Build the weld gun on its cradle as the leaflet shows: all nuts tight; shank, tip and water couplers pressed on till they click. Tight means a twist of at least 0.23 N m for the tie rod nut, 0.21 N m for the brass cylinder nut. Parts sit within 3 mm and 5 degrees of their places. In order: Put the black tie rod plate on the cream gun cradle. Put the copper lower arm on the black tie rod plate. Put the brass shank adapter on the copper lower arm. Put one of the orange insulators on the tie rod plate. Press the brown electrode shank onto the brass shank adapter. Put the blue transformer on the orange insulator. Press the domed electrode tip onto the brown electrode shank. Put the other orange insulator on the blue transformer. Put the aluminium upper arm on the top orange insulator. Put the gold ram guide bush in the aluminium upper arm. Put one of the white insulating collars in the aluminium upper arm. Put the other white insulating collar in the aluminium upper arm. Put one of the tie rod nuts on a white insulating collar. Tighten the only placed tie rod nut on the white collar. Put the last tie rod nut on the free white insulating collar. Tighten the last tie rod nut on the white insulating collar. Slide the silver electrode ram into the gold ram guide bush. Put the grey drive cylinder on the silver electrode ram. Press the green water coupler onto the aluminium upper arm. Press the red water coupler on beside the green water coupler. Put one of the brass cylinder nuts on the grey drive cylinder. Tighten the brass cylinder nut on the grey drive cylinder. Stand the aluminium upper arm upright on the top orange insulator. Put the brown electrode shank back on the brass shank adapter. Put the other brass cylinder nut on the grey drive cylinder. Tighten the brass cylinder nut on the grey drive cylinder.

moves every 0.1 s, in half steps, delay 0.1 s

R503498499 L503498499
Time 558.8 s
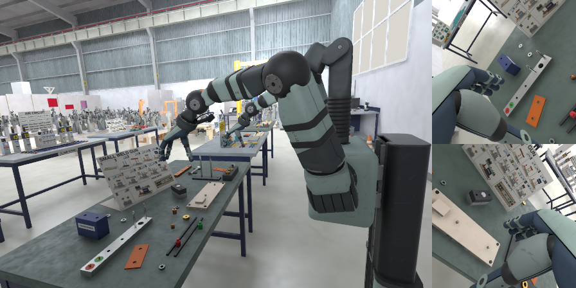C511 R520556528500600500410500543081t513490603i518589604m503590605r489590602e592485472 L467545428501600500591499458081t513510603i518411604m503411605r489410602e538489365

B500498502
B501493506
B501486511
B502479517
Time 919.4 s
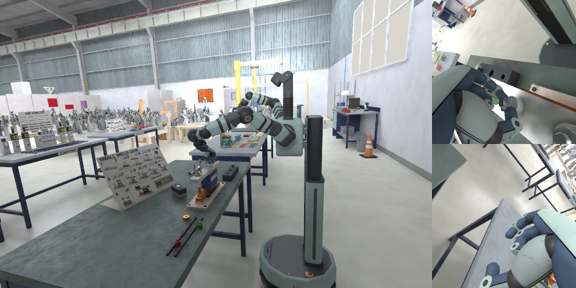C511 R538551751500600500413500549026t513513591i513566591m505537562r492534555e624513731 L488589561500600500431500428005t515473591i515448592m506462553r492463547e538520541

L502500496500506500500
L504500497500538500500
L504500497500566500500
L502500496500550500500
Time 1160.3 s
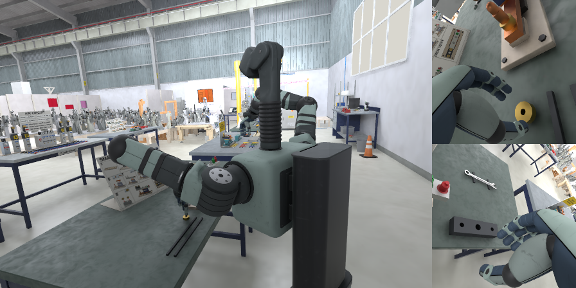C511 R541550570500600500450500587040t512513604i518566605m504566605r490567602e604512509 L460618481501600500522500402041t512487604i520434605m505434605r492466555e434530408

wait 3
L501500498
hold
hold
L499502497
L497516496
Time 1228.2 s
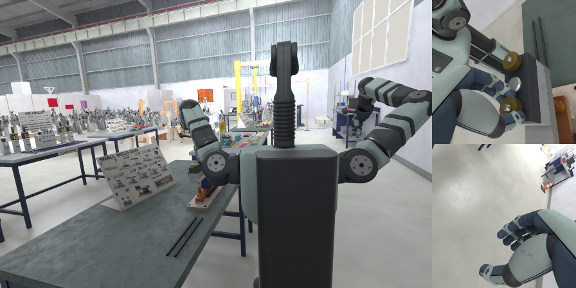C511 R669551519500600500534500594040t512513604i518566605m504566605r490567602e663512431 L475574525500600499472501596019t515476604i520445606m505443605r492464547e473508481

L495500497500522500500
L496500498500516500500
Lt496471487i498509496m500517492
L506498497
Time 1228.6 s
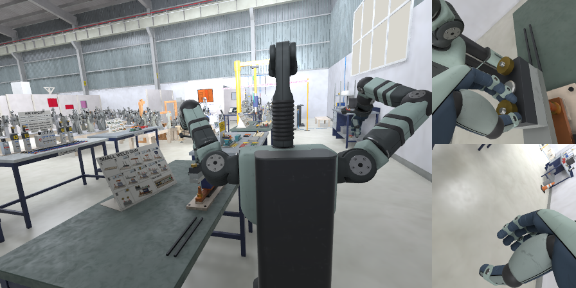C511 R668550519501600500534500594040t512513604i518566605m504566605r490567602e663512431 L474574525500600499481501598014t510474603i519453603m506442605r492464547e475508482

Lt500473488i499504498
Lt500479492i500503499m498513495
Lt499493498i500501500m499505499
Lt499500500i500501500m499500500
Lt499500500i499500500m500499500
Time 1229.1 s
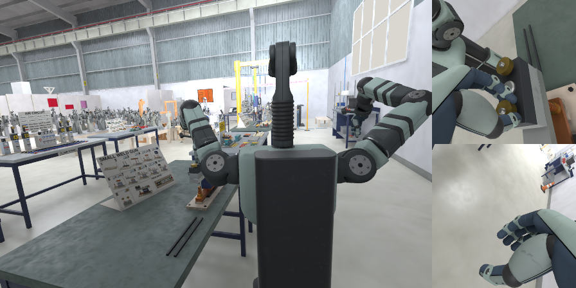C511 R668550519501600500534500594040t512513604i518566605m504566605r490567602e663512431 L474574525500600499481501598015t510475603i519453603m507442605r492464547e475508482

Lt499500500i500499500
Lm500499499
Lt499501499i500498499m500497499
Lt498501499i499498500
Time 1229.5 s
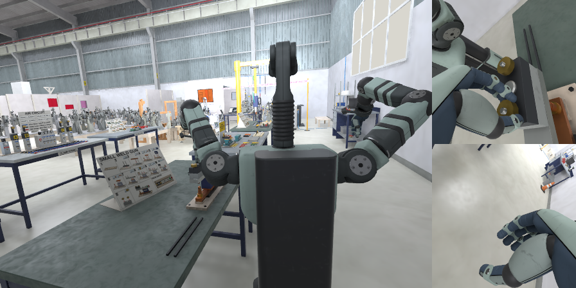C511 R668550519500600500534500594040t512513604i518566605m504566605r490567602e663512431 L474574525500600499482501598019t511478604i520451604m507441605r492464547e475508482

Li499498500
Lt498500499m500501501
Lt498503500i500495500m500499501r500501501
Lt500504500i500491500m499500500r500501504
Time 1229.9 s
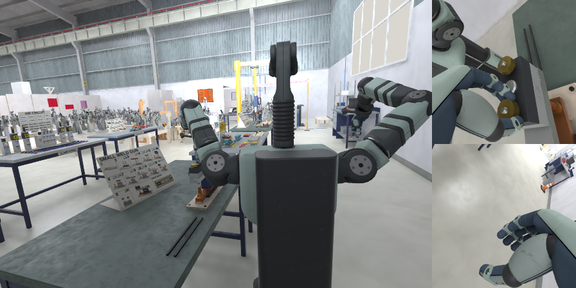C511 R668550519500600500534500594040t512513604i518566605m504566605r490567602e663512431 L474574525500600499482501598024t510480603i519448604m507439605r492464547e475508482

L501498498t501504501i500489501r500502505
Lt502502501i500493501m499500500r500502505
Lt502502501i501495501m499498500r500501505
Lt502503500i501493501m499496500
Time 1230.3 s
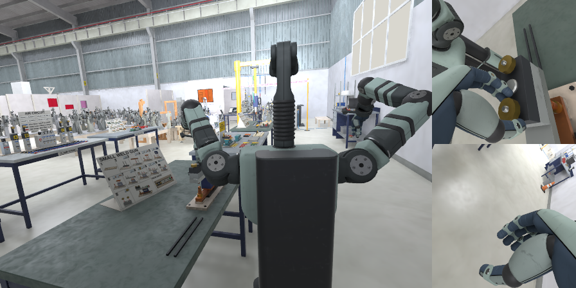C511 R669550519500600500534500594040t512513604i518566605m504566605r490567602e663512431 L475574525500600499482501598033t511484604i519440604m506438605r492466552e475508482

L498500495t501503500i501492501
Li501491501m500498500r500500501
Li501490501
Li501489501
Li502488501
Li502487501
Li502487501
Li502486500
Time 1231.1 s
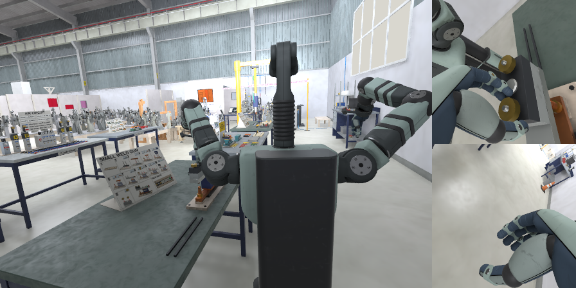C511 R669551519500600500534500594040t512513604i518566605m504566605r490567602e663512431 L475573525500600499482501598038t512487604i520438605m505435605r492466555e475507482

Li502485500
hold
Li502484500
Lt500501500i501483500m500499500
L497494492t500502500i501481500m500498500
L497486492t500501500m500499500
L498476495t500504500i500491499m500496500
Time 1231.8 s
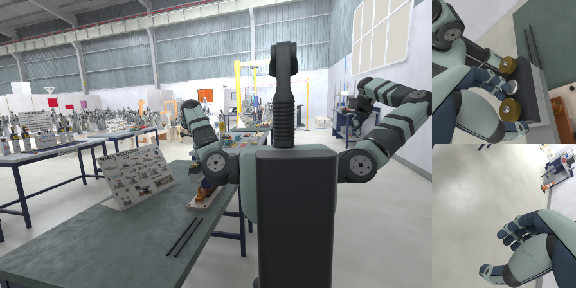C511 R669551519500600500534500594040t512513604i518566605m504566605r490567602e663512431 L475572525500600499482501598047t512488604i521424605m505433605r492466555e475507482

L497466496i499506500m500496500
L495456488500498500500t500507500i499505500m500493500
L491448478500496500500t500508500i500501500m500493500
L481446459500490500500e486470457
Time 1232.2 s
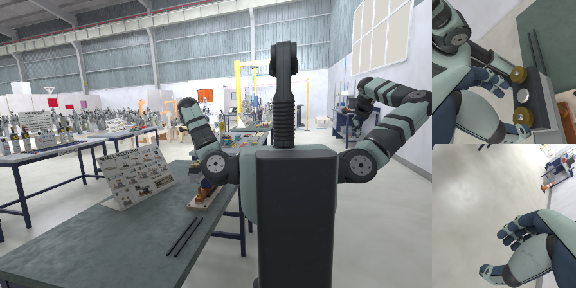C511 R669551519500600500534500594040t512513604i518566605m504566605r490567602e663512431 L474564523500600499481501598055t512493604i520425605m505427605r492466555e473505478

L472450441500486500500m500497500e482466443
L468458427500484500500
L464466421500484500500e486468432
L465474424500486500500e500466435
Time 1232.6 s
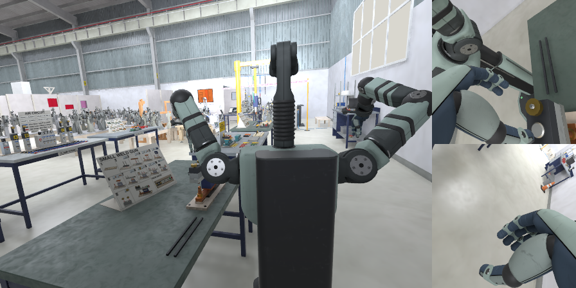C511 R669550519500600500534500594040t512513604i518566605m504566605r490567602e663512431 L468554510500600500471500596062t512498604i520423605m505423605r492466555e469498466

L469480430500486500500e511470443
L474488442498486499500e533470458
L479492453498488499500e565466479
L485494468500490500500e564474493
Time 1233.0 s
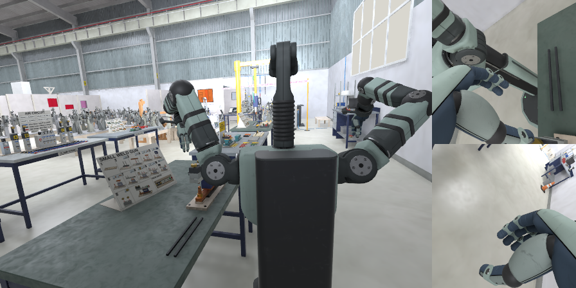C511 R668550519500600500534500594040t512513604i518566605m504566605r490567602e663512431 L461550497501600499461501592062t512498604i520423605m505423605r492466555e472491453

L491496478e540486496
L495500488500498500500e518496500
L496500495e506498501
Le501500503
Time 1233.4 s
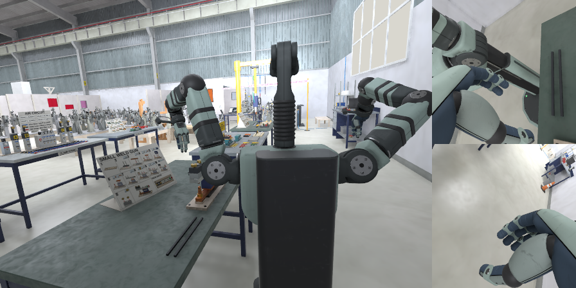C511 R669551519500600500534500594040t512513604i518566605m504566605r490567602e663512431 L460550493501600500457501590062t512498604i520423605m505423605r492466555e481487451

hold
hold
hold
L501500498
L501500498
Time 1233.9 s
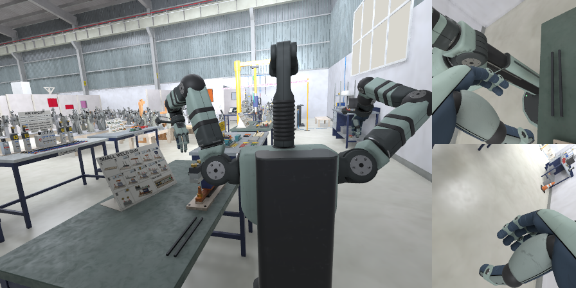C511 R669550519500600500534500594040t512513604i518566605m504566605r490567602e663512431 L460550493501600500457501590062t512498604i520423605m505423605r492466555e481487451

L501500498
hold
hold
hold
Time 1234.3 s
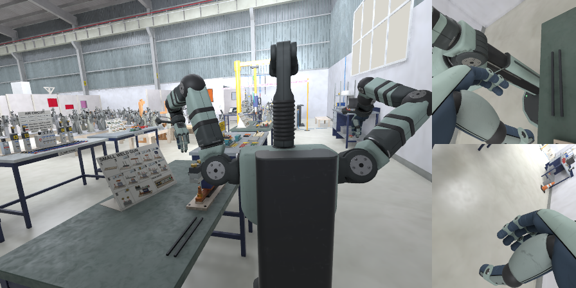C511 R669550519500600500534500594040t512513604i518566605m504566605r490567602e663512431 L460550493501600499457501590062t512498604i520423605m505423605r492466555e482487451

hold
hold
hold
hold
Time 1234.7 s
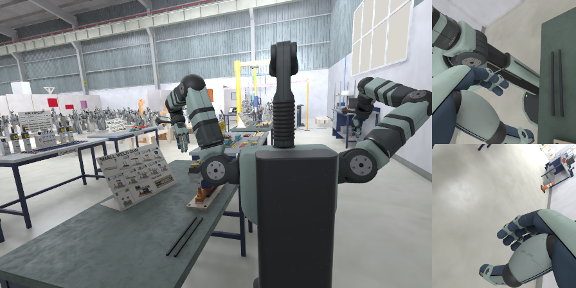C511 R669550519500600500534500594040t512513604i518566605m504566605r490567602e663512431 L460550493501600499457501590062t512498604i520423605m505423605r492466555e482487451

done
